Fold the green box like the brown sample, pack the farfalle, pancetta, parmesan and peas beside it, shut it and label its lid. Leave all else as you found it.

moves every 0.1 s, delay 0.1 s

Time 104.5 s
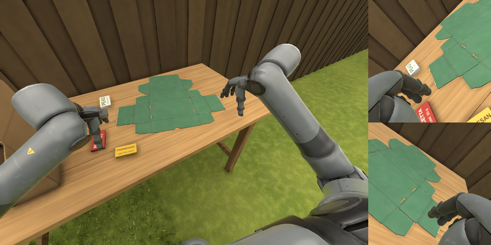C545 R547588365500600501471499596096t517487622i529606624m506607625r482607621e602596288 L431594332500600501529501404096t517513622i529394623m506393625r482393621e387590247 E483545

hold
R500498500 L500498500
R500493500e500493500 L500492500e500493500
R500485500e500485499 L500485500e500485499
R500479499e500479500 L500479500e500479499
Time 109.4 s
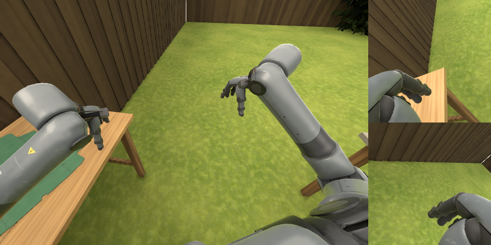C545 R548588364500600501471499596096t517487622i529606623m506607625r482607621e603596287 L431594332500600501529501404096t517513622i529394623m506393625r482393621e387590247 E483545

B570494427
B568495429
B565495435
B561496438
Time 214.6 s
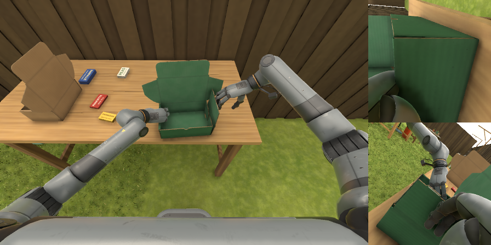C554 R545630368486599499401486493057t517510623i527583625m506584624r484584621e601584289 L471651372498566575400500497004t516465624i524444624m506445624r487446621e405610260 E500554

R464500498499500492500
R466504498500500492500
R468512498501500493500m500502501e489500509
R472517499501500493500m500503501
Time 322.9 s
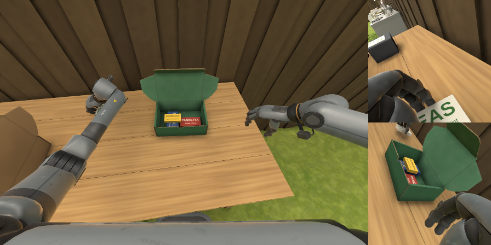C553 R575623335496600504428494570063t517507624i527587625m506587625r484587621e629547241 L390641387499597526600500505051t517486624i527419625m506418625r484418621e416602284 E499553

L504460499e492493503
L510466497499501500500e495496501
L520475493499507500500
L528483490500514500500
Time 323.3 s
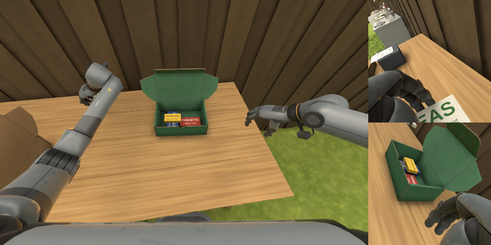C553 R575623335496600504428494570063t517507624i527587625m506587625r484587621e629547241 L395628385500597526600500501051t517486624i527419625m506418625r484418621e414601283 E499553

L535491486500517500500
L540496484500518500500
L543498484500518499500
L543498485500518499500e497509483
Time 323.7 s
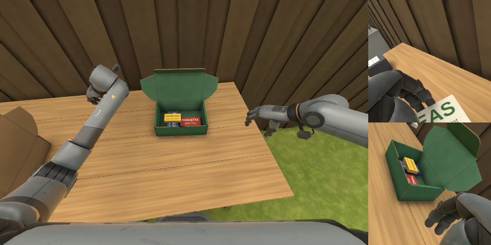C553 R575623335496600504428494570063t517507624i527587625m506587625r484587621e629547241 L411626378506597525597501475051t517486624i527419625m506418625r484418621e412607275 E499553

L545498486499518499500e498507487
L546499487499518500500e501506490
L549499489500518500500e504506493
L550499491500518499500e505505496
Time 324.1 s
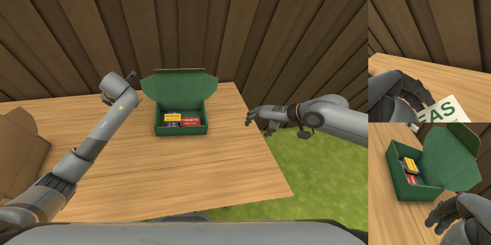C553 R575623335496600504428494570063t517507624i527587625m506587625r484587621e629547241 L434625372513597522585501447051t517486624i527419625m506418625r484418621e413610270 E499553

L547499494500518499500e505503500
L544499496500518499500
L543499497500518499500
L544500498499518500500
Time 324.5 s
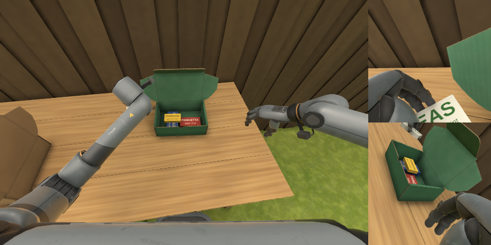C553 R575623335496600504428494570063t517507624i527587625m506587625r484587621e629547241 L452625370518597518570500429051t517486624i527419625m506418625r484418621e415611271 E499553

L546500499500518500500
L547500500500518499500e508498510
L548500501500518499500e509497512
L549501501500518499500e512497514
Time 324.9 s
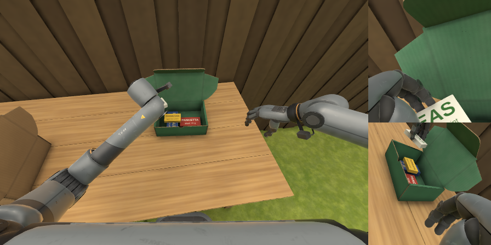C553 R575623335496600504428494570063t517507624i527587625m506587625r484587621e629547241 L475625370523597512545500411051t517486624i527419625m506418625r484418621e419610275 E499553

L549501501500518499500
L550500502500518500500
L550500502500518500500
L549502502500518499500
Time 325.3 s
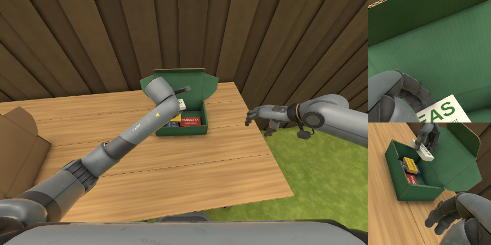C553 R575623335496600504428494570063t517507624i527587625m506587625r484587621e629547241 L497626371525597505519500402051t517486624i527419625m506418625r484418621e427608282 E499553

L543507501500516499500
L533512501500512499500e511495509
L518509500500507500500
L505503500
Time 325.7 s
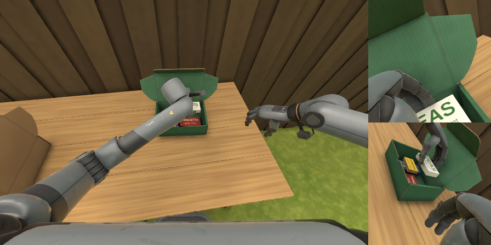C553 R575623335496600504428494570063t517507624i527587625m506587625r484587621e628547241 L509630371525597501504499400051t517486624i527419625m506418625r484418621e432606286 E499553

hold
hold
hold
hold
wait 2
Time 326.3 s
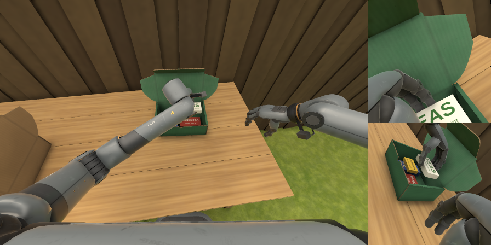C553 R575623335496600504428494570063t517507624i527587625m506587625r484587621e629547241 L509630371525597501504500400051t517486624i527419625m506418625r484418621e432606286 E499553

hold
L500518500
L500537499
L500542499
L500536499
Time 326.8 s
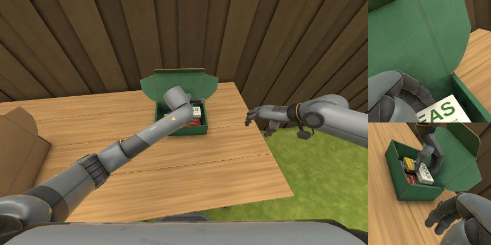C553 R575623335496600504428494570063t517507624i527587625m506587625r484587621e629547241 L509644371525597500504499400051t517486624i527419625m506418625r484418621e433609283 E499553

L500529499t502490499
L500524499
L500514499
hold
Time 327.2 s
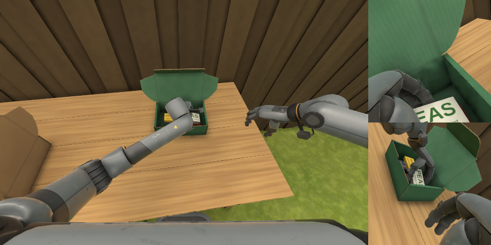C553 R575623336496600504428494570063t517507624i527587625m506587625r484587621e629547241 L509651371526597501504500400051t518486624i527418625m506418625r484419621e434611281 E499553

L499503500t500490499r500502500
hold
hold
hold
L499502500500500500500r500502500
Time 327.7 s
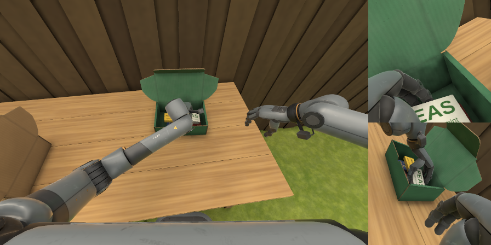C553 R575623336496600504428494570063t517507624i527587625m506587625r484587621e629547241 L509651371526597501504500400051t518486624i527418625m506418625r485422621e434611281 E499553

hold
Lt500493500i500505500m500502500r500501500
Lt500498500i500502500m500501500r500499500
Lt500501500i500499500m500499500r500498500
Lt500501500i500499500r500497500
L500501500t500502500i500498500m500497500r500497500
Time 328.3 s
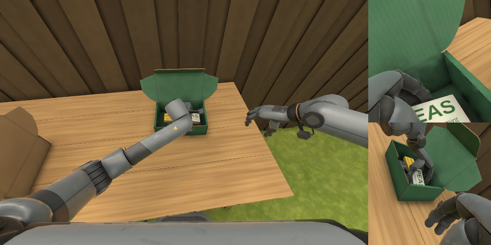C553 R575623335496600504428494570063t517507624i527587625m506587625r484587621e629547241 L509652371526597501504500400053t518487624i527417625m506418625r485421621e434611281 E499553

Lt500502500i500498500m500497500r500496500
Lt500507500i501494500m500494500r499493500
Lt499508500m500494500r499491500
Lt499506500m500496500
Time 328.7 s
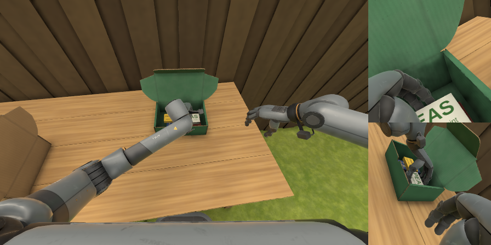C553 R575623335496600504428494570063t517507624i527587625m506587625r484587621e629547241 L509652371526597501504500400065t518493624i527412625m506412625r484413621e434611281 E499553

Lr500497500
L500497500
L500481500
L500463501e495493509
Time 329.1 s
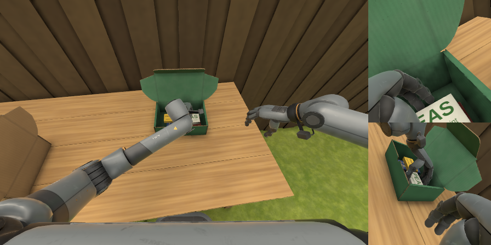C553 R575623335496600504428494570063t517507624i527587625m506587625r484587621e629547241 L509651371526597501504500400069t517496624i527411625m506411625r484410621e433611281 E499553

L500455501e495490512
R499499501r500501500 L496457499e494491510
R494498505503496499500 L478469495502505502500
R489496510506492499500t500499500i500501500m500501500 L459482491504510504500t499501500m500499500
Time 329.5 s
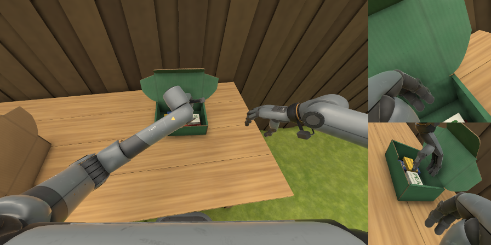C553 R575623336496600504428494569063t517507624i527587625m506587625r484587621e629548241 L507632370526597501503501400069t517496624i527411625m506411625r484410621e428607284 E499553

R486494513508491499500 L448488488505512505500
R486494513508491498500t500498500i500501500m500502500r500501500 L447489487506513506500i500499500r500499500
R487495512508491498500i500501500 L448490488506513506500
R488495512508491499500t500498500i500502500r500502500 L449489488505513505500m500499500
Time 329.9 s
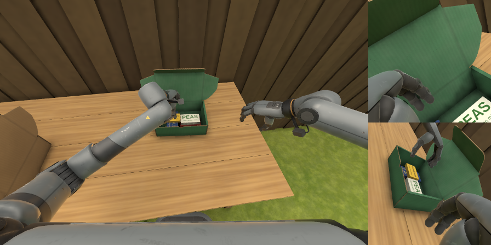C553 R569621342497599517418488556066t517506624i527588625m506588625r484588621e629556245 L483627365517598507482510402071t517497624i528410625m506410625r484410621e409605274 E499553

R489495512508491499500 L449489488505513505500e454477474
R488495513508491499500t500498500m500501500r500502500 L449489489505513506500t500501500i500499500
R488495512508491499500i500501500 L454488492505512506500
R488496512508491499500t500498500i500501500m500502500 L462487497506512505500i500499500m500499500r500499500
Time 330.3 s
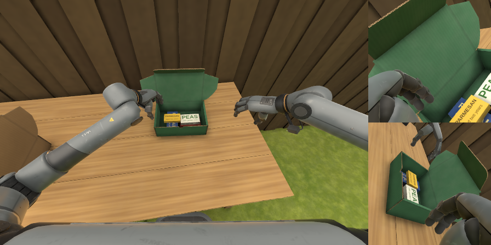C553 R564619348496596526412484544069t517504624i527589625m506589625r484590621e628562248 L463622361511599512465515408072t516498624i528409625m506409625r483409621e391594263 E499553

R489496512508491499500i500501500r500501500 L476488502507513505500
R489496512508491499500i500502500m500502500r500502500 L488491504508514506500t500501500i500499500m500498500r500498500
R490497512508491499500t500499500 L495493505509514506500
R490497512508491499500t500498500i500502500m500502500 L498495505510515505500t500502500i500498500
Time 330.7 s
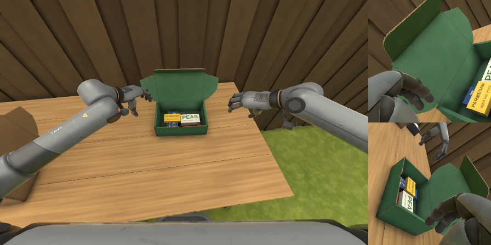C553 R559617354493592538406481528072t517503624i528591625m506591625r483592621e626568252 L454617362505597523443522421074t516499624i528408625m506407625r483408621e384586260 E499553

R489496512508491499500r500501500 L499495505510515505500
R489496512508491499500i500501500r500501500 L500495506510514505500m500499500r500499500
R490497512508491499500i500501500r500501500 L501495506511515505500
R491497512508491499500t500499500i500501500m500501500r500502500 L502496506511515505500t501501500i500499500m500498500r500498500
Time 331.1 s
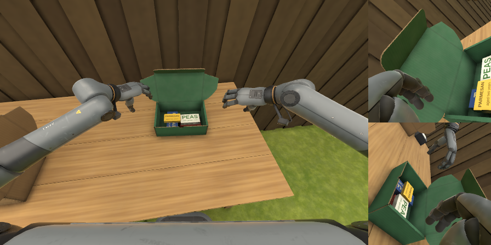C553 R554615359489587548403481513075t516501624i528592625m506593625r483593621e624573257 L454615365505593537425528440077t516500624i528407625m506407625r483407621e382581260 E499553

R490497512508490499500i500501500 L502496506510514506500
R490497512508491498500t500498500i500502500m500502500r500502500 L503496506510514506500t500501500i500498500
R491497512508491498500 L503496507510515505500t500501500
R491498512508491499500m500502500r500501500 L502496507510515505500t500501500m500499500r500499500
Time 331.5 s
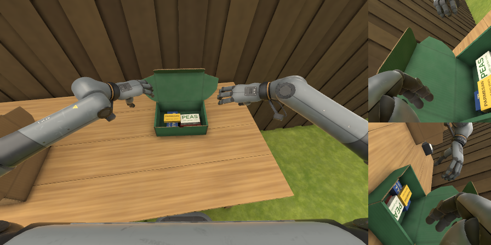C553 R550614364484582555402482499078t516499624i528594625m506594625r483594621e621578262 L455613368506587548413529459079t517501624i528405625m506405625r483405621e380576263 E499553

R491499511508491499500i500501500 L501496508511515506500t500501500
R491498512508491499500t501499500i500501500m500502500r500501500 L502497507511515506500t500501500i500499500m500498500r500498500
R492498512508491499500i500501500 L501498507510515505500t500501500
R492498512508491499500t500498500i500502500r500502500 L500498507510515505500t500501500i500498500
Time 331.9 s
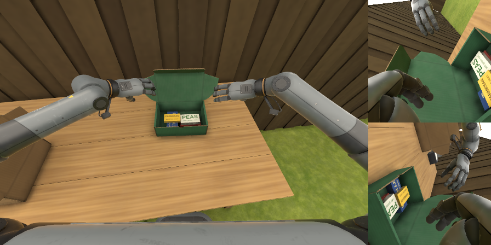C553 R546613370478575562403485483081t517498624i528595625m506596625r483595621e617582267 L456612371511579560405525484082t517503624i528404625m506404625r483404621e380570266 E499553

R492498513508491499500 L500498507510515506500t500501500
R492498513508491499500t500498500m500501500r500502500 L500498508511515506500t500501500m500499500r500499500
R492498513508491498500 L499500508511515506500t500501500
R492499512507491498500t500499500i500501500m500502500r500502500 L498500508510515506500t500501500i500499500m500498500r500498500
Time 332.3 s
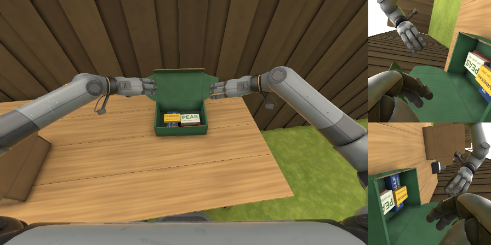C553 R542612376469567567406491466085t517496624i528597625m506597625r483597621e612585273 L456611375520569569402517512085t517504624i528403625m506403625r483403621e382573269 E499553

R492499513508491499500r500501500 L498500508510515505500
R493499513508491499500t500499500i500502500m500502500r500501500 L497500508510515505500t500501500i500499500
R493499513508491499500i500501500 L497501508510515506500
R493499513507492499500 L497500509510514506500
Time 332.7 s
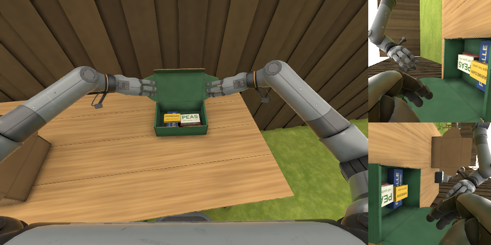C553 R539611381462561570411496455088t517495624i528599625m506599625r483598621e607587279 L456611378530562573406507533087t516505624i528401625m506401625r483402621e386578273 E499553

R496500508504495499500 L498500506507509503500
L499500502502503501500
R500499499
hold
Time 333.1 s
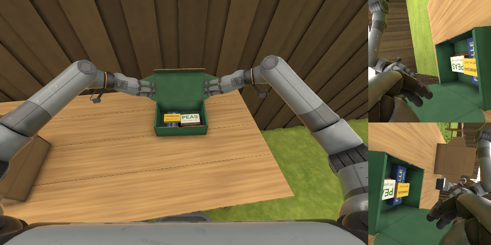C553 R537611384458558570414500449088t517494624i528599625m506599625r483599621e605587282 L455610381536557574410500543088t516505624i528401625m506401625r483402621e388579274 E499553

hold
L500500500
R500500501
R500500501
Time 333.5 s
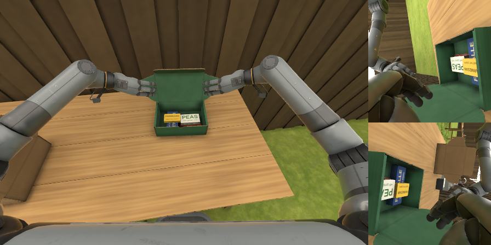C553 R537611384458558570414500449088t517494624i528599625m506599625r483599621e605587282 L455610380535558574410500543088t516505624i528401625m506401625r483401621e387579274 E499553

hold
hold
R498505512500497500500 L501505512499502501500
R496509523499495499500 L503510523499505501500
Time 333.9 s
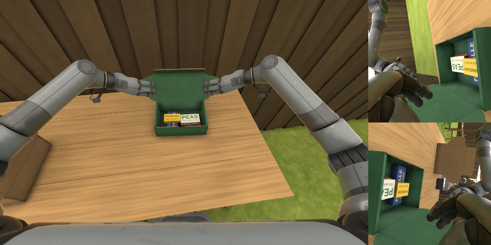C553 R537612388456558569415500447088t517494624i528599625m506599625r483599621e603587285 L456611384537558573411500545088t516505624i528401625m506401625r483401621e389580277 E499553

R493511527498494499500 L506512528498506501500
R490510523498495499500 L508510524498505501500
R485504512 L514504514499503501500
R482499502500501499500t500502500i500498500m500498500r500498500e494497506 L519499504500500500500t500498500i500502500m500502500r500501500
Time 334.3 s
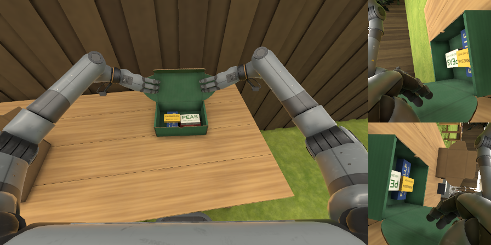C553 R532616394453560565419499442088t517494624i528599625m506599625r483599621e593585293 L459615391541560569414500551088t516505624i528401625m506401625r483401621e399581287 E499553

R486497494502507500500t500504501m500499500 L515497495502493500500t500496501m500501500
R490498488503513501500t499513502i500495501m500498500r500495500 L511498489503487499500t500488502i500504501m500502500r500505500e482501480
R491499484503516502500t499524504i499491502m500496500 L510499486504484499500t499477503i500508501m500504500
R491500484504517502500t499527504i499490502m500495500 L510499485504483499500t500466503i499513502m500507500
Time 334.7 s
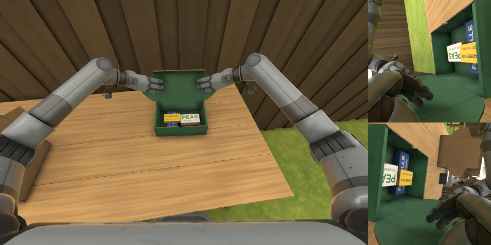C553 R530615392465558574410501457085t517494623i528593626m506597625r483594621e599588287 L462614390528557577407499536084t518506623i528406626m506404625r483405621e393581282 E499553

R491501486504517501500t500527502i499491501m500495500 L510500486504483498500t500470502
R494501488503516502500t500515500i500496500m500498500 L507501488504484498500t501481499i500508500m500506500r500503500
R495501489502512502500t501510500i500497500m500499500 L507501489503488499500t501490498i500505499m500505500r500505500
R496501491502508501500t500504500i501500500 L506500490501493499500t500493498i500504499
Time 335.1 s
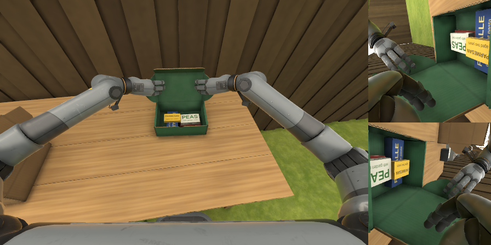C553 R528615387482553583402500478055t517518626i527585627m506593625r483594621e605591279 L465615384510553584401499513044t518476624i527419626m506412625r484410621e388581274 E499553

R496501493501506500500t500504500i500499500 L505501492501495499500t500501499i500500499
R496502493500505500500t500501500i500501500 L504502493501495499500t499507500i500501499m500505500r501507500e502512492
R497502492501505500500t500503500i500499500 L504501493501495500500t499515500i500496499m500502500r500504500e503513492
R497501492501505500500t500501500i500501500 L503501493501495500500t499510500i500499499m500505500r501506500e504515491
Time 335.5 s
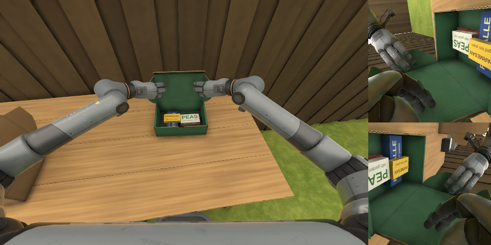C553 R527616384488552584401501486053t517519626i527585627m506593625r483594621e605594275 L466615381505553585400500506052t517486624i527418625m506416625r484415621e389586271 E499553

R497501492501505501500t500503500i500499500e498509492 L503501493501495500500t500508500i500498500m500502500r500503500
R497501493501506501500t501500500i500501500 L503501493501494500500t500502500i500503500m500503500
R498502493500506500500t500502500i500499500 L503501493500494500500t500497500i500501500m500501500r501506500
R498501493500505500500t501500500i500501500 L503501493500495500500t500489499i500505499m500502499
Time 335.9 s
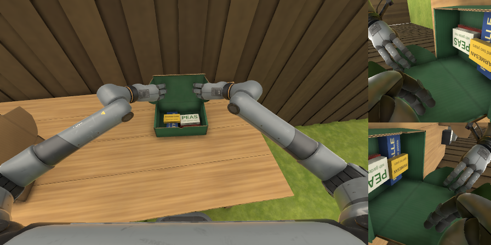C553 R527617382494552585400500493054t517519626i527585627m506593625r483594621e603598272 L467616379499552585400500498055t517490624i527420625m506419625r484419621e392593267 E499553

R497501494501503500500t500502500i500499500 L504501495501497500500t501481498i499508499m500504499
R497501495501502500500t500501500i500501500 L504502496501498500500t501481498i499508499m500504499
R496501496501502500500t500503500i500499500 L504501497t501482497i499509499m500504499
R496501496t501500500i500501500 L505502496501499501500t501490498i500504500
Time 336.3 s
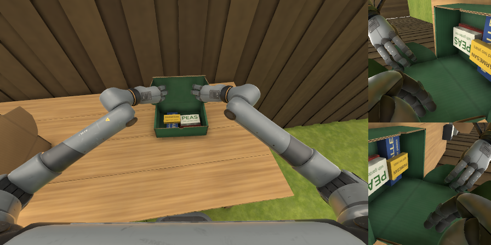C553 R525617380497551586400500497053t517519626i527585627m506593625r483594621e601602269 L468616377495551586400500495029t517472622i526430624m506423623r485423622e394597265 E499553

R497501496501501500500t501502500i500499500 L505502496501499500500t501490498i500503500
R497501496502501500500t501500500i500501500 L505501496501499500500t501496499i500499500
R496501496t500503500i500499500 L506501496501499500500t501494498i500501499
R496502497501501500500t500501500i500501500 L506502496501499500500t501496499i500499500
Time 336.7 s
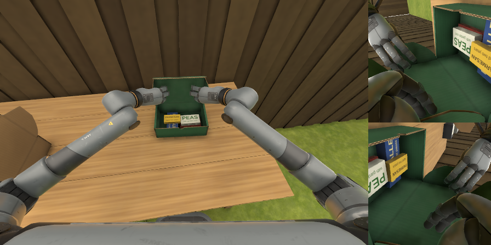C553 R524617378498550587400500498054t517519626i527585627m506593625r483594621e600604268 L469617376494550587400500493026t517470622i526431623m506424623r485423622e396600263 E499553

R497502497t500503500i500499500 L505502496t501494498i500501500
R497502496501501500500t500500501i500501500 L505502496501500500500t501496499i500499500
Rt500502500i500499500 L503503497t501495499i500501500
R500501499501499500500t501500500i500501500 L501503498501501500500t501497499i500499500
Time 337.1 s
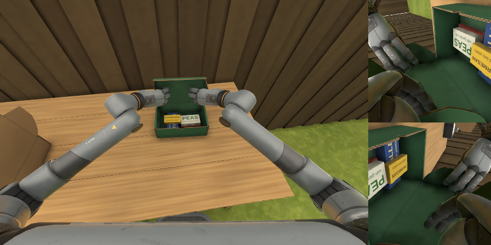C553 R523618377499549587400500499053t517519626i527585627m506593625r483594621e598606266 L471617375493548587400500493025t517469621i526431623m506424623r485423622e398603262 E499553

R501502500t500503499i500499500 L501502499501502500500t501495499i500501500
R501502500501499500500t500500499i500501500 L501503499t501497499i500499500
R500502500501498500500t500502500i500499500 L500502499500502500500t501495499i500501500
Rt500504500i500498500m500499500 L499502500t502493498i500502500m500501500
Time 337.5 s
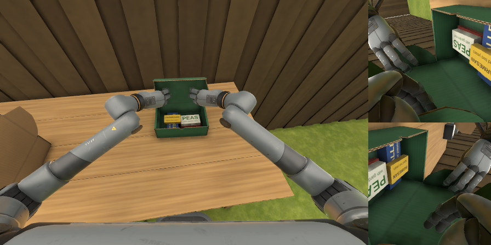C553 R523619377497547588400500496053t517519625i527585627m506593625r483594621e600605266 L471618374495548588400500495025t517469621i526431623m506424623r485423622e396602262 E499553

R500501500t501512498i499488498m500485499r500498500 L500501500501501500500t502484495i499511498m500510499r500502499
Rt502522492i498480495m500480498r501493500 Li499511498m500511499r501507499
Rt502521492i499482496m500482498r501488500 Lt502486496i499509498m500509499r501511500
Rt502518494i499487497m500486499r501484500 Lt501492498m500506500r501511500
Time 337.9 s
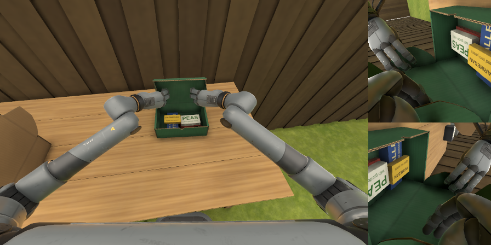C553 R523619377497547588400500496016t518536620i525565623m506573623r484584621e600605266 L471618374496547588400500496004t518458619i525441622m506435622r486432621e396601261 E499553

Rt501510497r502483500 Lt501493498i500504499m500504500r501508500
R499499499t501508497i500495499m500495499r501485500 Lt501491497i500505499m500503500
Rt501511496i500494499m500494499r501489499 Lt501489496i499507498m500504499r500504500
Rt501511496i500494499m500494499r501491499 Li499508498m500504500
